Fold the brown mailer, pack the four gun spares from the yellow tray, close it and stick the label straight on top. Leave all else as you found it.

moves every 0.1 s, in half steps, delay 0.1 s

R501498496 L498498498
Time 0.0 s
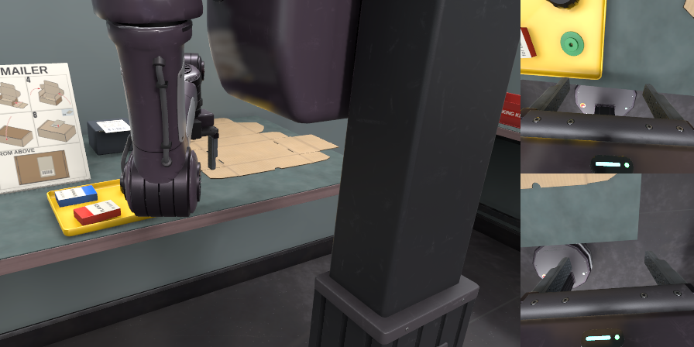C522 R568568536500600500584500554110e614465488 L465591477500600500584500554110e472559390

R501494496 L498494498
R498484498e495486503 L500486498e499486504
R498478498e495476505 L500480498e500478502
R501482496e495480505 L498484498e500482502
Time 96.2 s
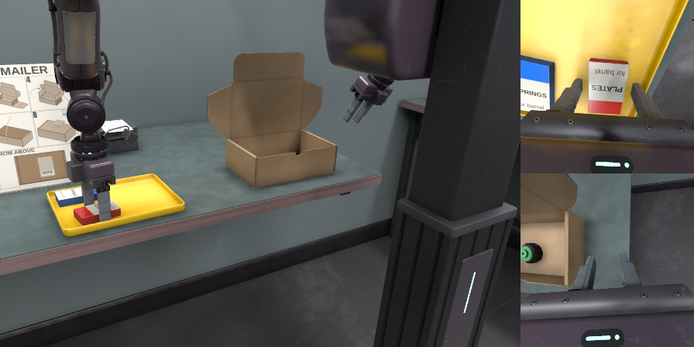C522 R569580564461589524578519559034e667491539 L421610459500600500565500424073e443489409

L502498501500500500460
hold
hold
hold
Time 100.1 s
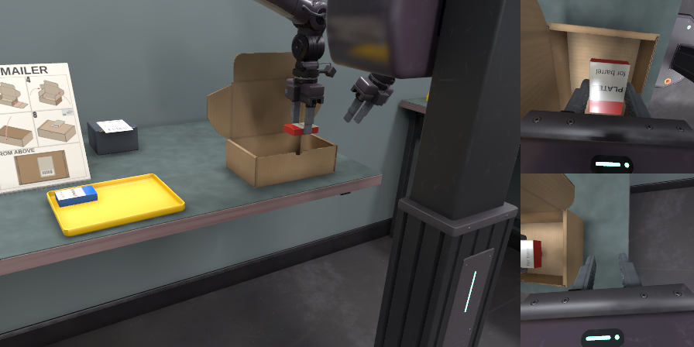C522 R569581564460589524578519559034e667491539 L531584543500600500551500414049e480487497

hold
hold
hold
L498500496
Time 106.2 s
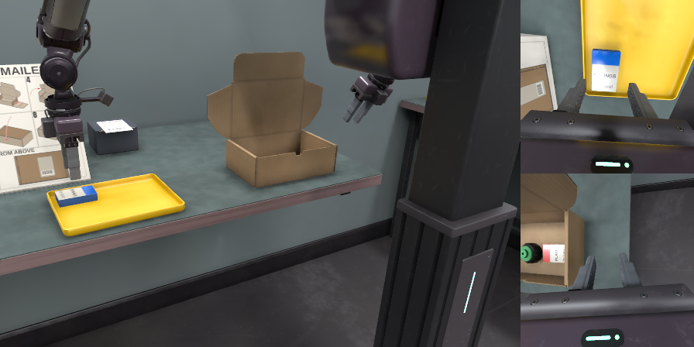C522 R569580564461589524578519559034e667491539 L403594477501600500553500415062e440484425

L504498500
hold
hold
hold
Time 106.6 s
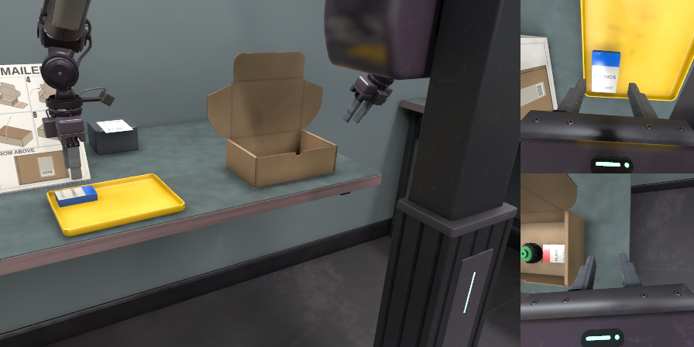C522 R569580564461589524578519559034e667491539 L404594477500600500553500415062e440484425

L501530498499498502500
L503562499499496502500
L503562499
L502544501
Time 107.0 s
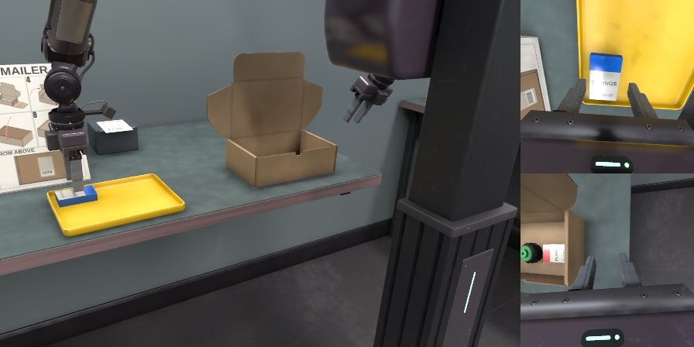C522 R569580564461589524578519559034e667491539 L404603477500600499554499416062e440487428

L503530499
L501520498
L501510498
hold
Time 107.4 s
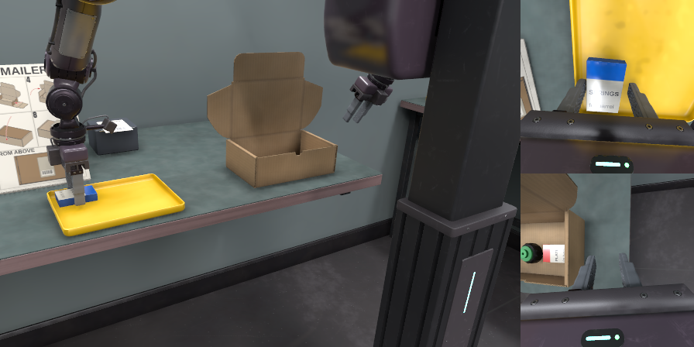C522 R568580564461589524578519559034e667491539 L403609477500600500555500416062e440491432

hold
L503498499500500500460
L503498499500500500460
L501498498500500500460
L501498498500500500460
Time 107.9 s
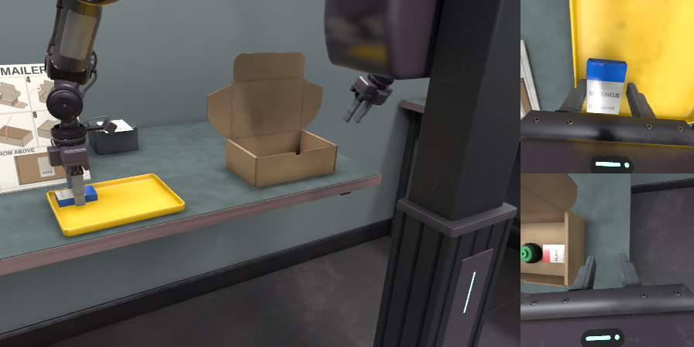C522 R569580564461589524578519559034e667491539 L404609477500600500555500416051e440492432

L504498498500500500490
L504498498500500500490
L501498498502500501490
L501498498502500501490
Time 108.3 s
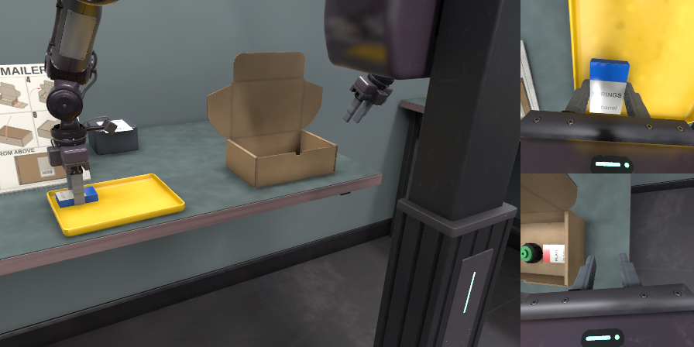C522 R569580564461589524578519559034e667491539 L404609477500600500555500416048e440491432

L503498499500500500500
hold
hold
hold
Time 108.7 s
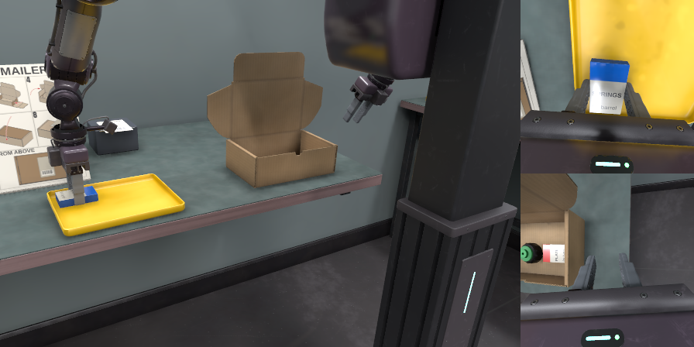C522 R568581564461589524578519559034e667491539 L404609477500600500555500416048e440491432

hold
L503454499
L511414504
L545416518
L580442529
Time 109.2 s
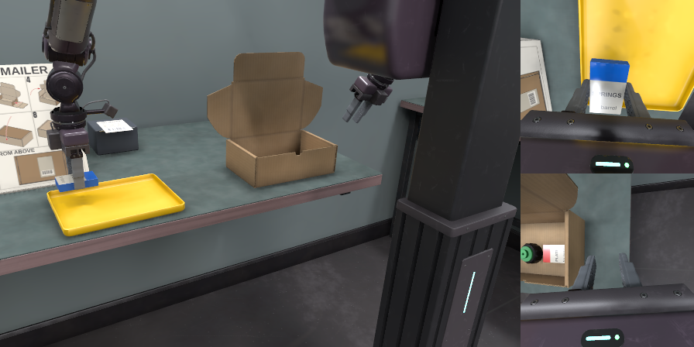C522 R568580564461589524578519559034e667491539 L405598478500600500555501416048e440487427

L601464542
L607478547
L610482549e497492524
L611482548e496494537
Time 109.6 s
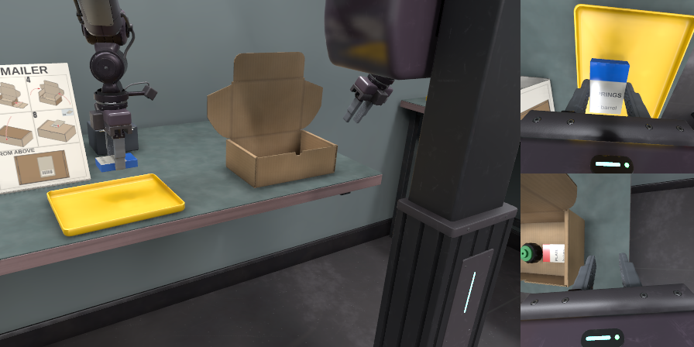C522 R569581564461589524578519559034e667491539 L427591488499600500555500416048e440485424

L611482545e497496545
L611484545
L610484547
L609484548
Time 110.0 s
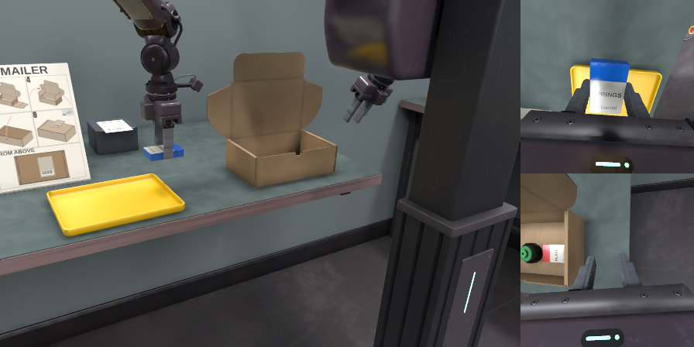C522 R569580564461589524578519559034e667491539 L451587498499600500555500416048e440483432

L609486548e510502581
L608488550e517502589
L606488552e524502593
L607490555501502498500
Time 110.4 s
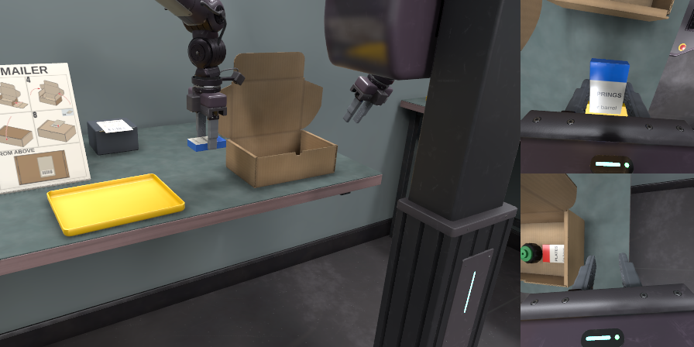C522 R569581564461589524578519559034e667491539 L475585510500600500555500416048e442484449

L603492557
L603496557500502500500
L601496560
L601498560500502500500e570510593
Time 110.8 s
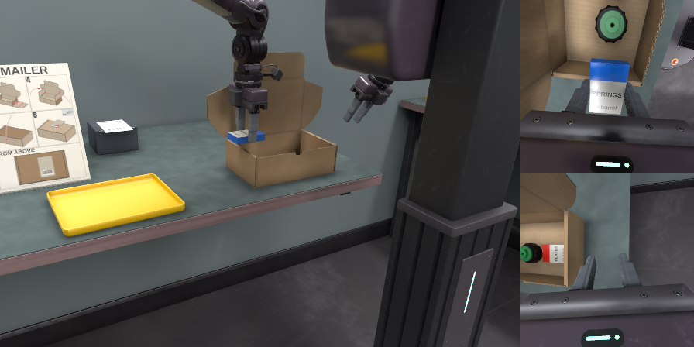C522 R569581564461589524578519559034e667491539 L498584523500600500553500415048e451486470

L601498560e575506584
L601498560503502499500e581510576
L600498559501504498500e594494577
L593498555e594488565
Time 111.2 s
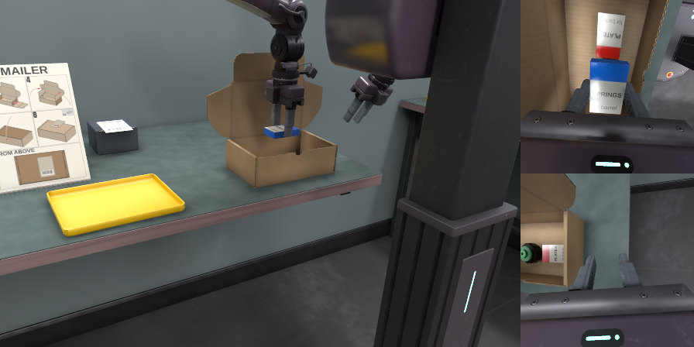C522 R569581564460589524578519559034e667491539 L521584537500600500552500415048e467488489

L557496534502502501500e560494536
L518498509e520498510
hold
L493498496501500498500
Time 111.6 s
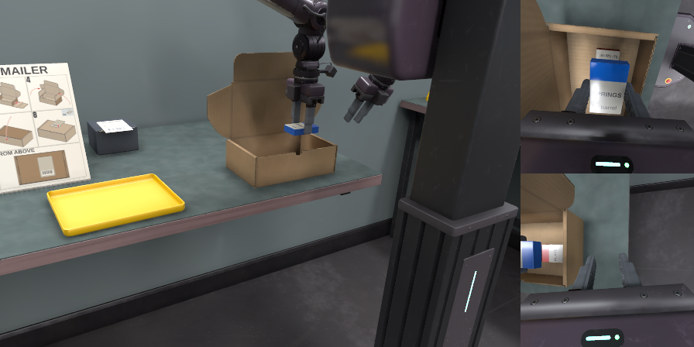C522 R569581564460589524578519559034e667491539 L532584543499600500551500414048e480486498

L497504498
L501534498
L502564497
L499576497
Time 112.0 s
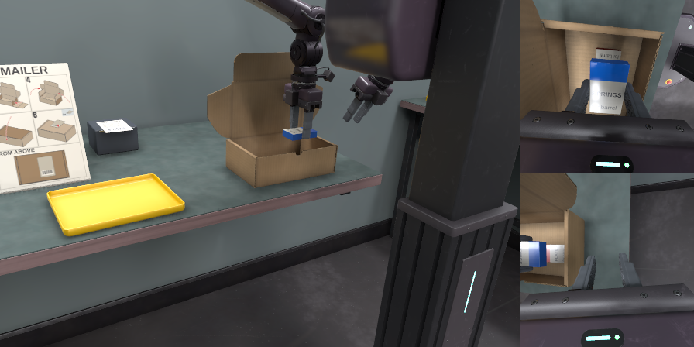C522 R569581564460589524578519559034e667491539 L531589543500600500551500414048e481488498

L497572498
L498556496
L499536497500500500513
L499518497
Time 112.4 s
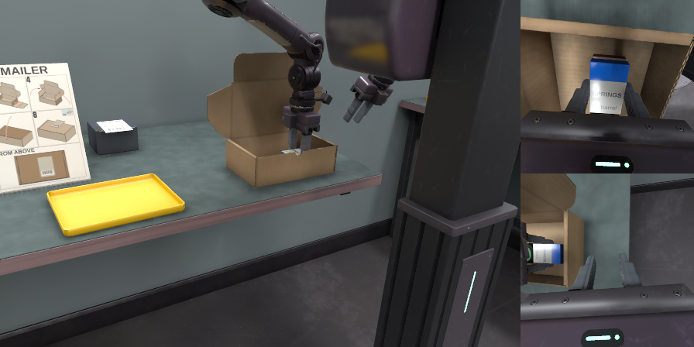C522 R569581564460589524578519559034e667491539 L531603543500600500551500414048e484497498

hold
hold
hold
hold
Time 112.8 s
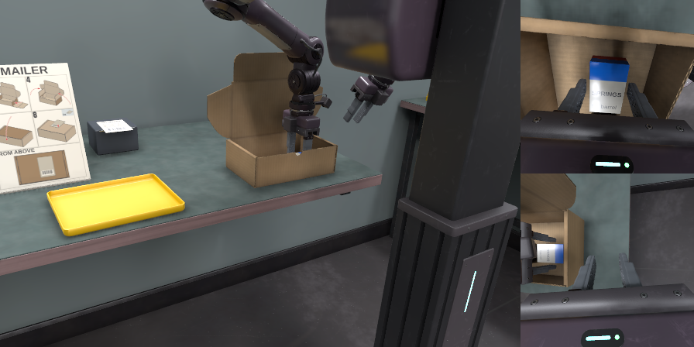C522 R569581564460589524578519559034e667491539 L531605543500600500551500414061e485499498

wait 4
L497498493
hold
hold
hold
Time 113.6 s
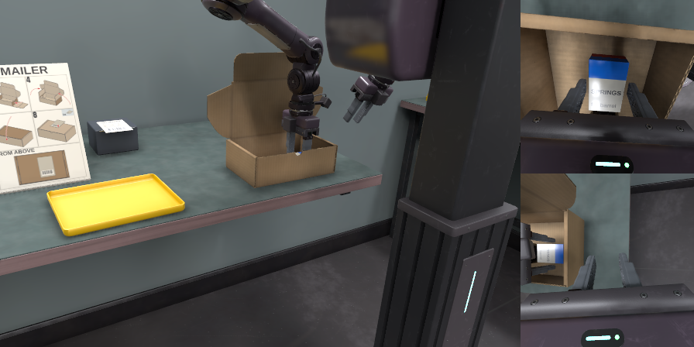C522 R569581564460589524578519559034e667491539 L531605543500600500551500414061e484499498

L499454497e493468503
L498410496503498499500
L485402491507492497500
L467418481509484496497
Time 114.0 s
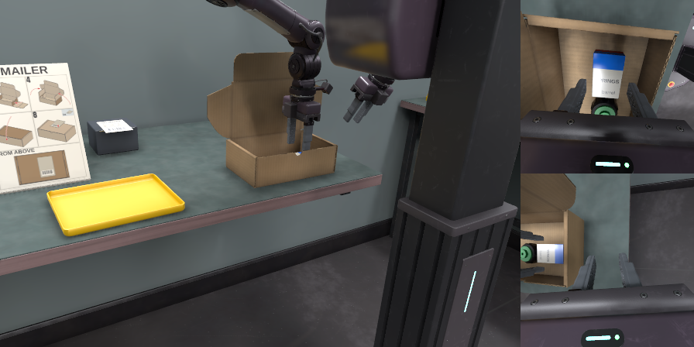C522 R569581564460589524578519559034e667491539 L530592543501600501552501415061e481493498

L445446472516472493500
L429476463523462488500
L422488458526458488500e399504400
L422488458526458488500e412498394
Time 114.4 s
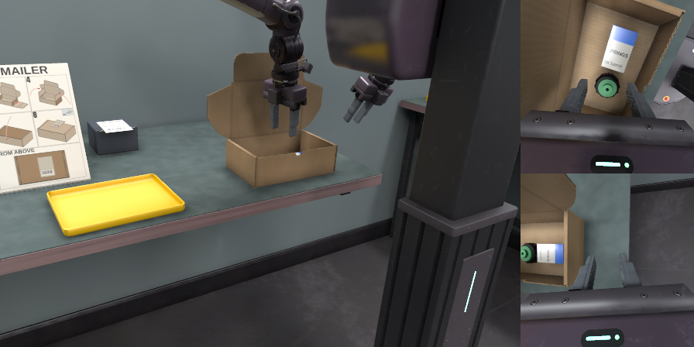C522 R569581564460589524578519559034e667491539 L517583536505599516571508430058e463488485

L424490459526458488500
L424490459525458489496
L423488461525458489500
L421488460526458488500
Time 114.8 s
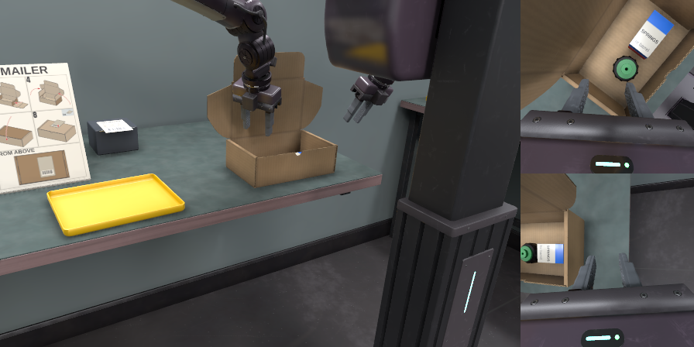C522 R569581564460589524578519559034e667491539 L500580528505593537590512458054e446489459

L421488460526458488500e477502363
R493500496501500498500 L422490458526458488497e490498364
R463508485505506491500 L422488463528460489500
R429514474509510485497 L420488471528462489500
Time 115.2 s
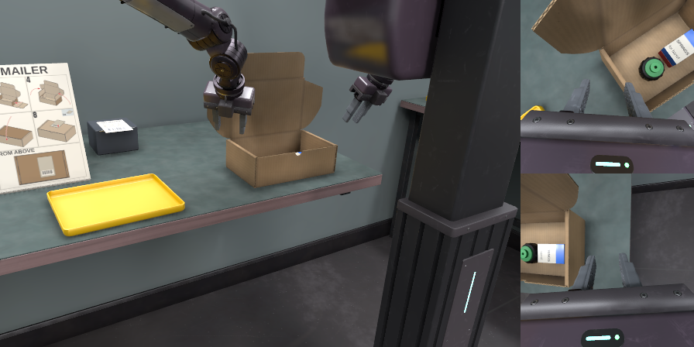C522 R567581564462589525579517558034e666491540 L483578519498584555599508491051e440489429

R410514472510512483500 L413482494532472489500
R409516474510512483500e346556571 L410476523536486491500
R425530485510510487500e366544546 L421470551535502495500
R445548502508506491500 L435468571533516499500
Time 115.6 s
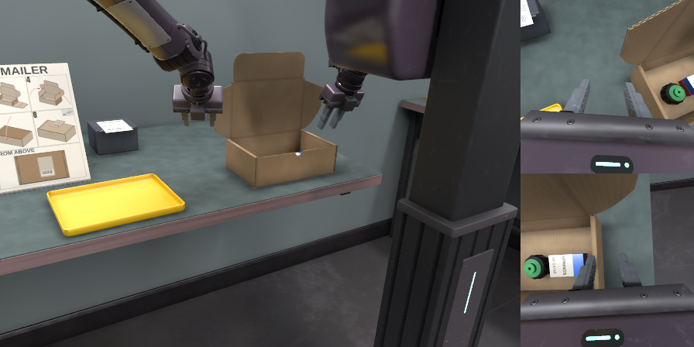C522 R548585558475591534585504553031e640504555 L464574521494569573600500509051e444489408

R467564516 L445466581532524501500
R484566523 L453468579530524501500
R495542516 L474480547518514501500
R500512504 L495492513506504501500
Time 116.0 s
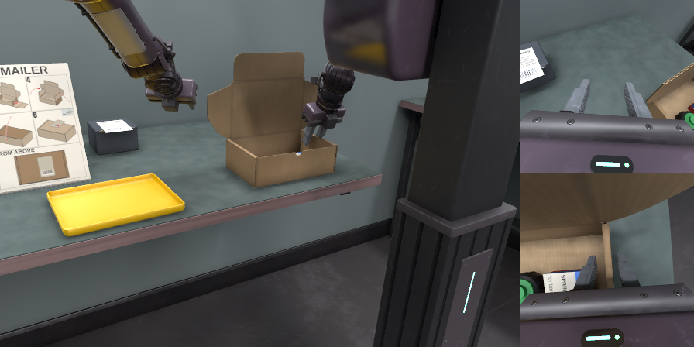C522 R541599562479591537586499551031e627511557 L451567538506551586600500493051e442490413

L501496498
hold
hold
hold
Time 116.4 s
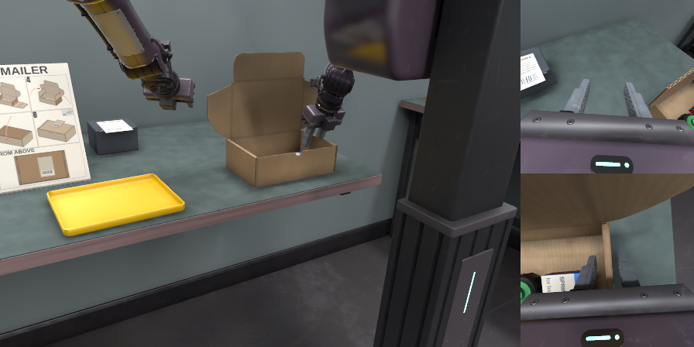C522 R541599562479591537586500551031e627512556 L451567538506550586600500492051e442491414

L503500502e497498512
L505500503e497498512
R504498500 Le497498512
hold
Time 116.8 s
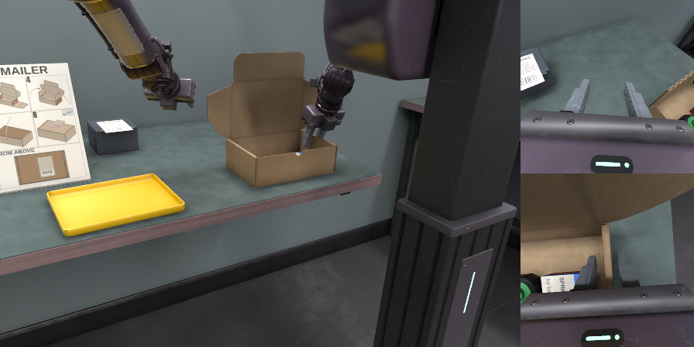C522 R541599562478591537586500551031e627511556 L451567539506550586600500493051e442490415

hold
hold
R500500500500500500469
hold
hold
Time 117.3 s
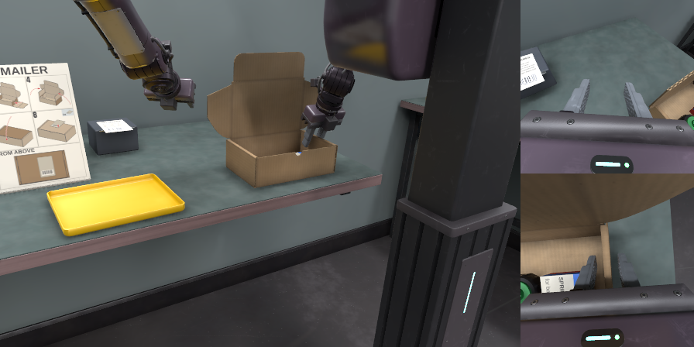C522 R541599562479591537586500551031e627511556 L451567538506550586600500493051e442490415

hold
hold
hold
hold
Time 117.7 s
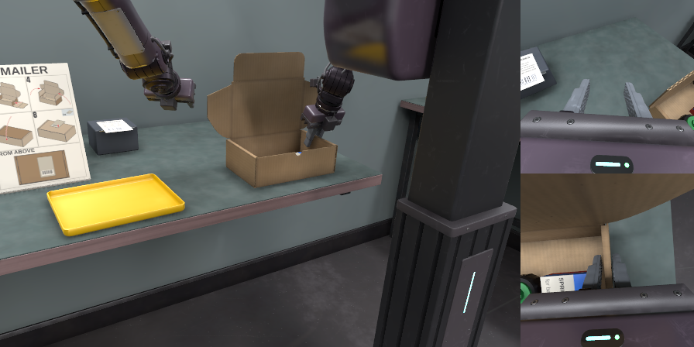C522 R541599562479591537586500551010e627512556 L452567538506550586600500493051e442490415

hold
L509498501
L534498506
L559498507
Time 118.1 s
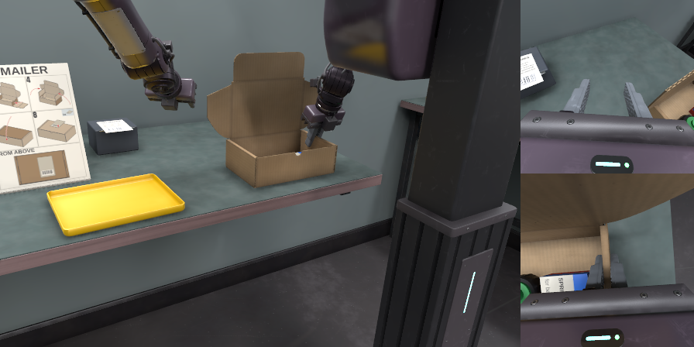C522 R541599562479591537586500551009e627512556 L453567539506550586600500493051e442490415

L564498487500502500500
L559498468500504500500
L561498469500516500500
L562500481500530500500
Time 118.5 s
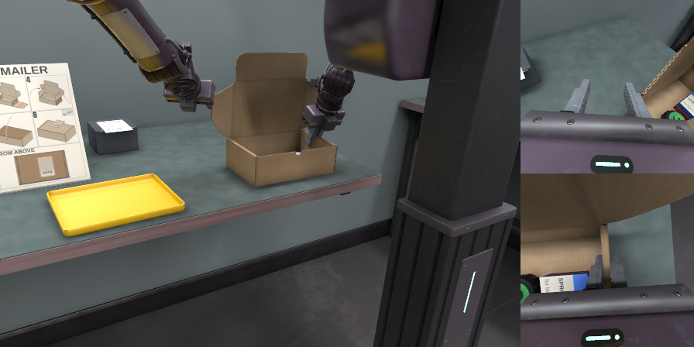C522 R541599562478591536586500551009e627511556 L465567535509550586599500490050e442491414

L550498497500540500500
L537498508500546500500
L528498512500548500500
L526498511500548500500
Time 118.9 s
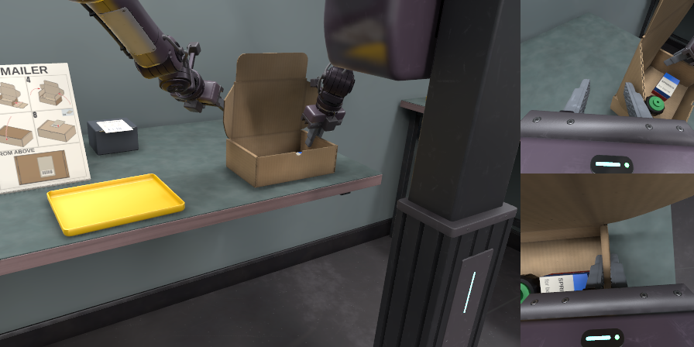C522 R541599562478591536586500551009e627511556 L475567535535550579592500460050e442491415

L530498513500548500500e491492562
L529498515500548500500e493494570
L527498516500548500500e497496575
L530498516500546500500e500496582
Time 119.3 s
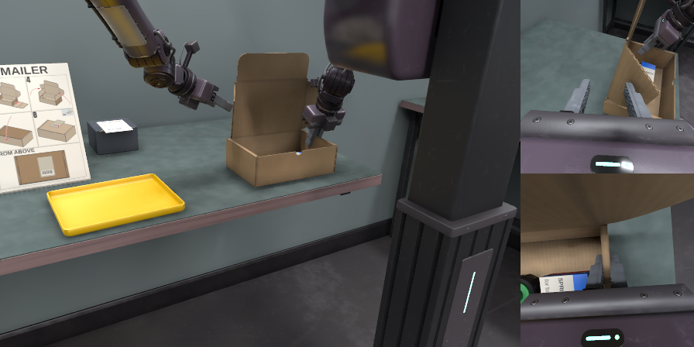C522 R541599562478591536586500551009e627511556 L479567538561550562571500430050e440489427

R501498498 L535498519500540500500
L541498525500532500500
L550494534
L551490540502500501460
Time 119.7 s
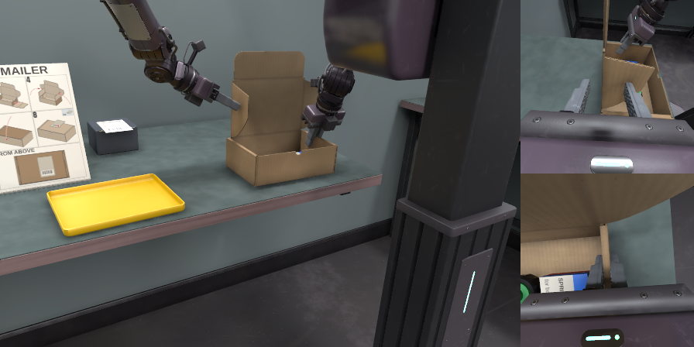C522 R541599562478591536586500550009e627511556 L487567542576550542549500413051e441489443

L532494524502494501460
L512498507500496500460
hold
L501498498500500500460
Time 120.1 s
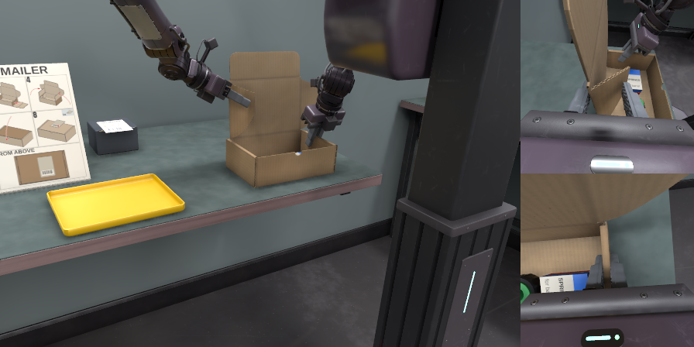C522 R541599562479591537586500550009e627512556 L492566547575550544551500414037e442490447

L501498498500500500490
L501498498500500500485
hold
hold
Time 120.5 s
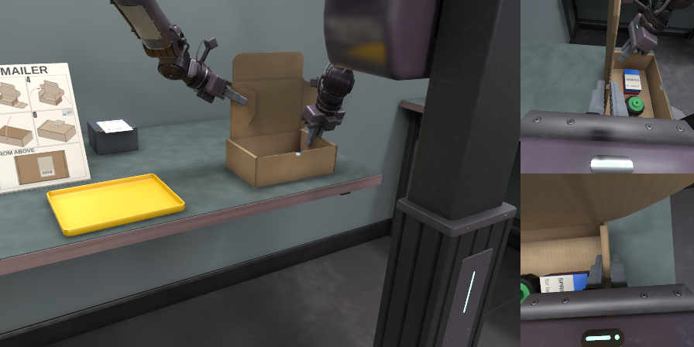C522 R541599562478591536586500551009e627511556 L492566547576550543550499413007e442490447

hold
hold
hold
hold
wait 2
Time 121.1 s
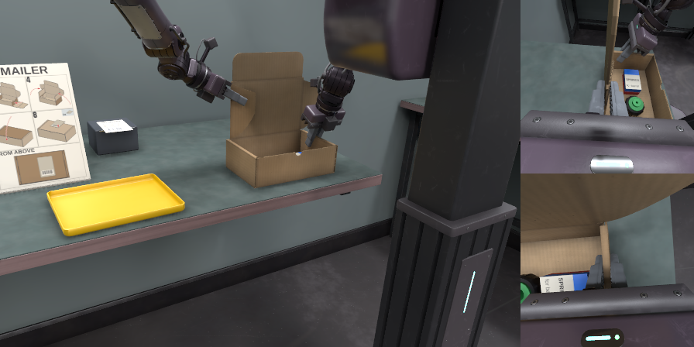C522 R541599562478591536586500551009e627511556 L492566547576550543549499413007e442490448

hold
hold
L499498497
hold
hold
R503498499500502500521
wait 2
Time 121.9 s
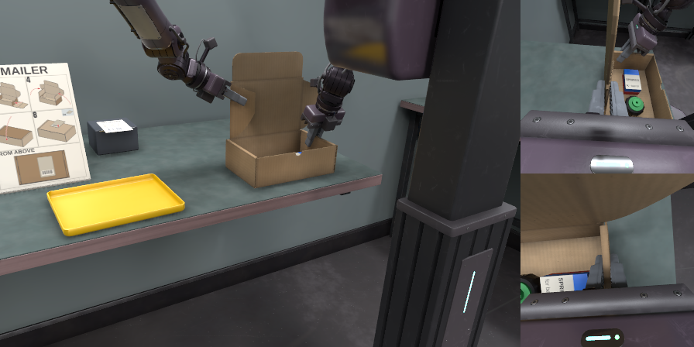C522 R541599562478591536586500551009e627511556 L492566547576549543550499413007e442490447

L501498498501496503500
hold
hold
hold
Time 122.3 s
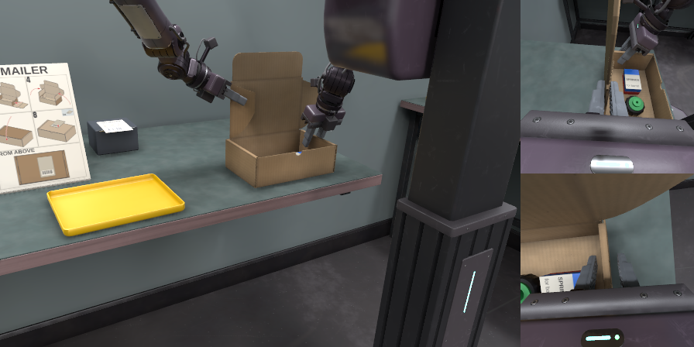C522 R541599562478591536586500551030e627511556 L492566546575550544550500414007e442490447

R507476488
R516438473500500500494e505480508
R526418480503492502500
R535426500507482504484
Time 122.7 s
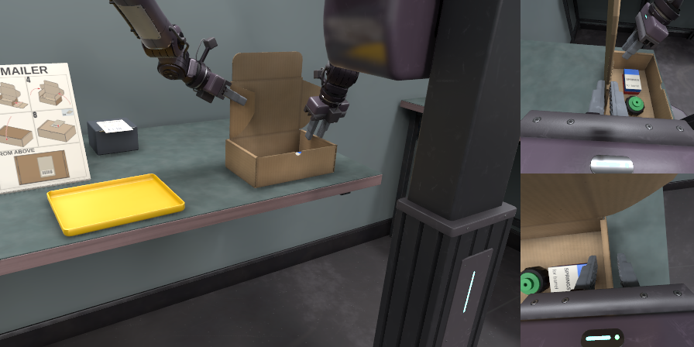C522 R543590559478590537586500552030e628509557 L492566546575550544550500414007e442490447

R541444525511472509500
R541460548513462513488
R534466564516458516500
R519462577517458519494
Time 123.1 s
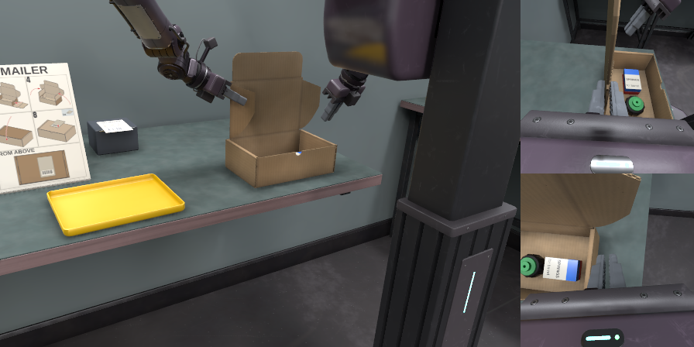C522 R551579566463585537571501570006e648500552 L492566546575550544550500414007e442490447

R504458584517460519500
R488454586516462521500
R473460561510470518500
R461472523507480511500
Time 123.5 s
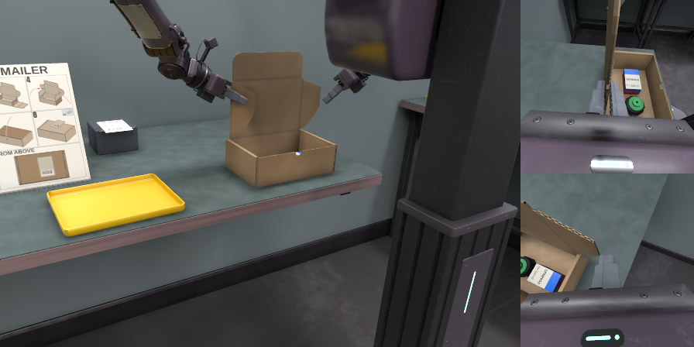C522 R551570584441574532548500588000e662493544 L492566546575550544550500414007e442490447

R467484481505490508500
R491492448
R501496428e509492493
R489494421500498500500
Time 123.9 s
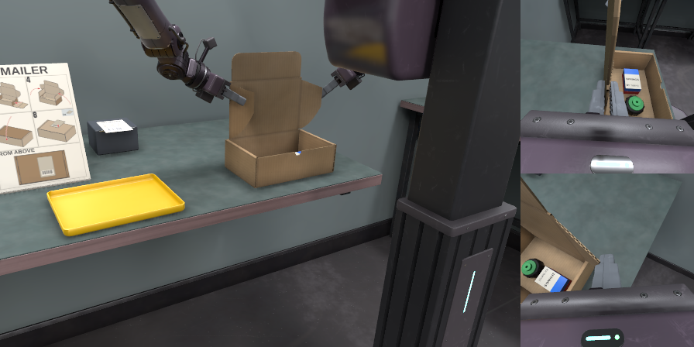C522 R547567579436571530543500590000e662493544 L491566547575550544551500414007e442490446

R470490426
R458490438
R469494451 L510500492509502505500
R492504463 L517502480522502513500
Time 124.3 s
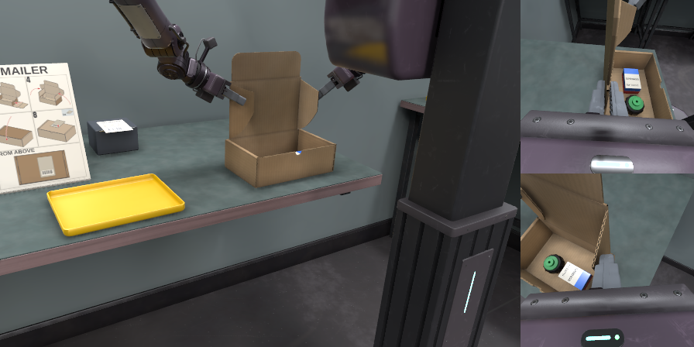C522 R541566565436571530542499591000e660494545 L492566546574550545551501414007e442490446

R511512467 L522502471531500518500
R518516469 L521506468534500518500
R516520473 L519508472534500518500
R513524475 L518510474534500518500e499506471
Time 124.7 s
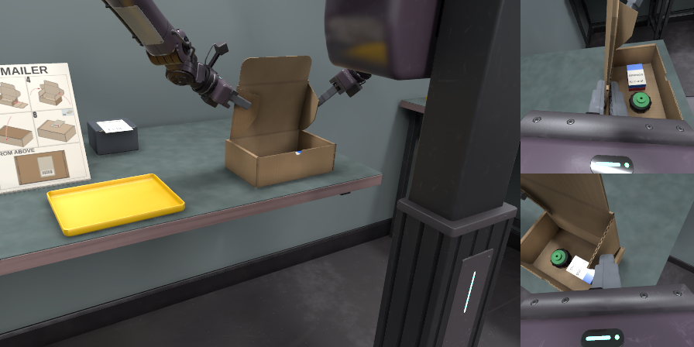C522 R543569559436571530542499591000e661495544 L495567541567549556549527417007e441490438

R513526475 L516512473532502517500
R513528478 L516514473532502517500
R512530479 L515516474532500517500
R511530481 L515518474531500518500
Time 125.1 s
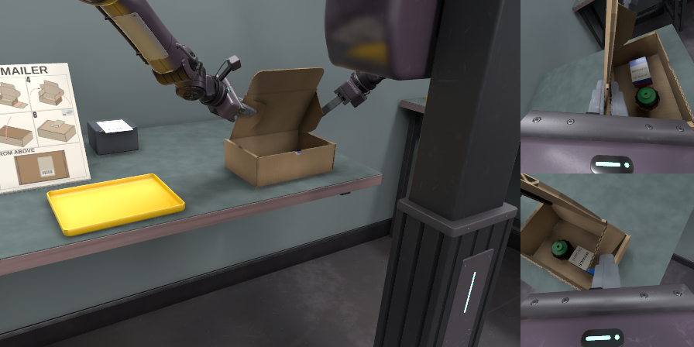C522 R546575554436571530542500591000e662496543 L499570536561543567543553427007e440492431

R509530482 L513520475531500518500
R507532484 L512522477532500517500e505530487
R522508494500494500500 L510516483523502512500e505528487
R546468509502488501500 Le502512497
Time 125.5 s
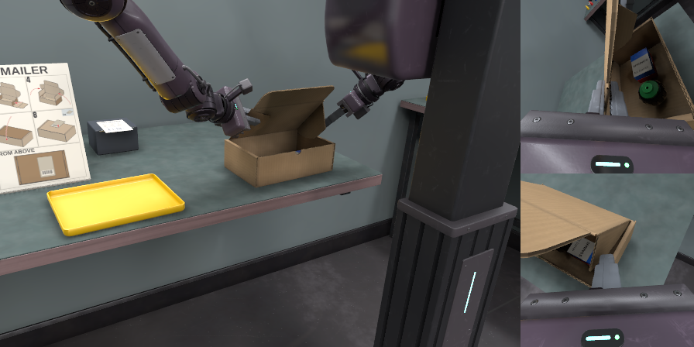C522 R548581551436571529541500591000e662499542 L501574531555534576534574442007e441497427

R547448514505474503500 L502500497502500501500
R532452510507460504500
R514456504509452505500
R506460501509450505500 L499500497
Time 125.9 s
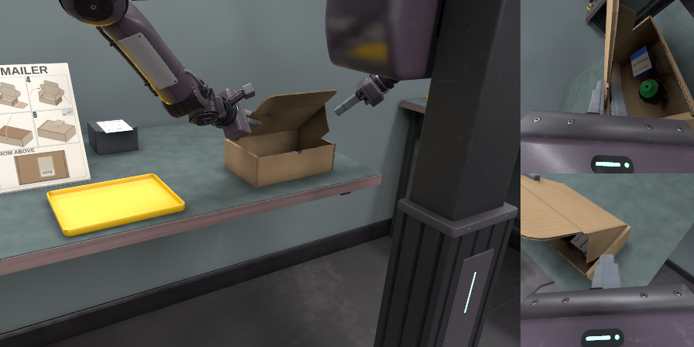C522 R556571553429568516519496598000e672489534 L502575531555533577533576444007e442498427

R504460500509448505500
R503460499509448505500
R497458493509450505500
R489458487509450505500
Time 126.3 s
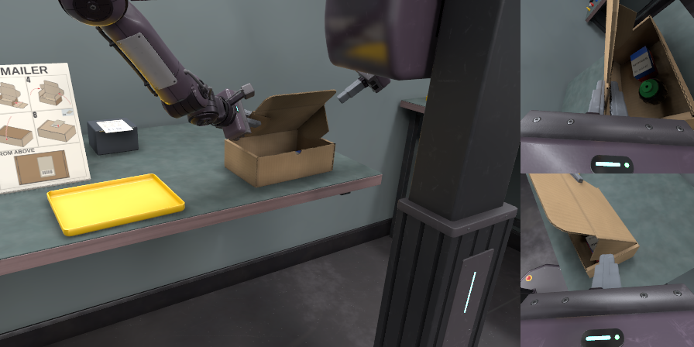C522 R557563554424565492480489598000e673486531 L502575531555533577533576444007e442499427

R473460475509456505500
R454462461507464504500
R436468448503476502500
R424476436502490501500e452514549
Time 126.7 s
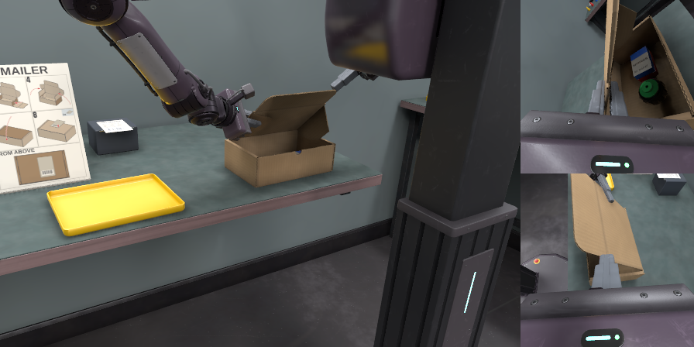C522 R549554548428563473452483586000e669488537 L502575531555533577533576443007e442498426

R417484432
R414488433
R414494433500500500500
R413498434
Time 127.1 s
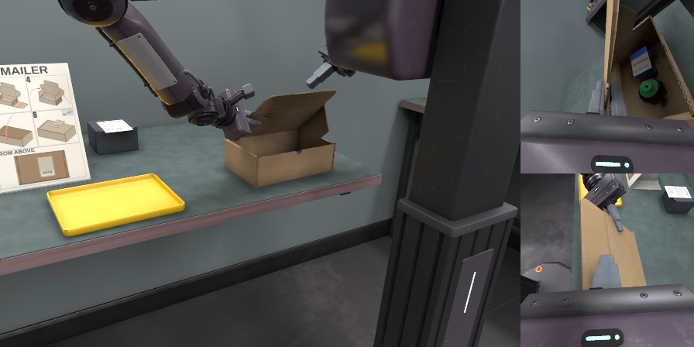C522 R531551533428563471450483585000e657492548 L502575531555533577533576444007e442499426

R435500452
R474498477
R499498495
hold
